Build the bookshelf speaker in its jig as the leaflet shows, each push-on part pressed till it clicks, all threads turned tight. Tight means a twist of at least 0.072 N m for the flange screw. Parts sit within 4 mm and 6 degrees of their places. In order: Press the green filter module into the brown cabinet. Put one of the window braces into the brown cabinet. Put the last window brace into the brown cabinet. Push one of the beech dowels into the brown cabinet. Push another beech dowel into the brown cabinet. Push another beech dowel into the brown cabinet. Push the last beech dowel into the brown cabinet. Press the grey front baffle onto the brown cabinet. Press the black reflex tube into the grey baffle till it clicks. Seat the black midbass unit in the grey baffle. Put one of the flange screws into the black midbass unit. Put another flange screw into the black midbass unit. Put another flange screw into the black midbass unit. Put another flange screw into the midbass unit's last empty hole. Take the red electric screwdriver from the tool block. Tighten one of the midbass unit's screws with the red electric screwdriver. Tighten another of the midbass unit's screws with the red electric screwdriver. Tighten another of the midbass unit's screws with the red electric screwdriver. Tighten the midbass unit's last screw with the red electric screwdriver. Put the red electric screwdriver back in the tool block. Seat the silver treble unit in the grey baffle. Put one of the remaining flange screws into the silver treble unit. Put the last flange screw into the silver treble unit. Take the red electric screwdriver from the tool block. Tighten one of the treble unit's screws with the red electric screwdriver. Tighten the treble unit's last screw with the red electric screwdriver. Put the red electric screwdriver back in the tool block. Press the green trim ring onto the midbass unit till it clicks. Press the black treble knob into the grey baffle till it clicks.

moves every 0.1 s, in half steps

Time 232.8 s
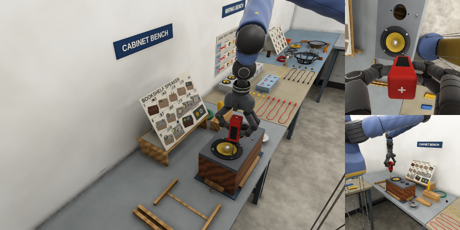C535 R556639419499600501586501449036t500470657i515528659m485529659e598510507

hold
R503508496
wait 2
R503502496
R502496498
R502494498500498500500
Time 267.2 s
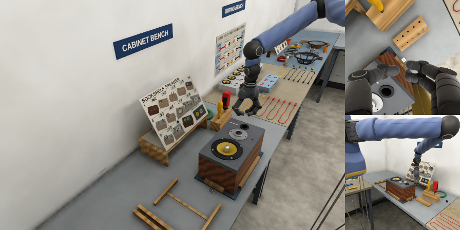C535 R592676499500600499598501518012t500482657i515517659m485517659e682547540

R544550585502514500500t500499501i500501501m500501501
R541554580502514500500
R538566572502512500500
R532578562502510500500
R524588547502508500500e502526500
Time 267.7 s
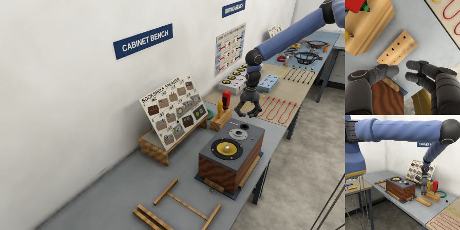C535 R603693519500600499600500506014t500481658i515517660m485517660e695554539

R517592531e484526501
R508578514e484530501
R504556503502502502500e488530500
R502530498e496522499
Re502514498
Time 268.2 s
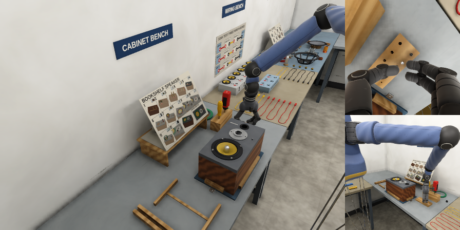C535 R605712524500600499600500503014t500481658i515517660m485517660e691561540

R501496496502500500500
hold
hold
hold
hold
R503508496
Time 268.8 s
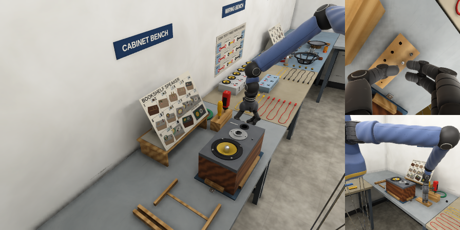C535 R605712524500600500600500503014t500481658i515517660m485517660e691561539

R501520496
R500524498
R500522498
R500512498
hold
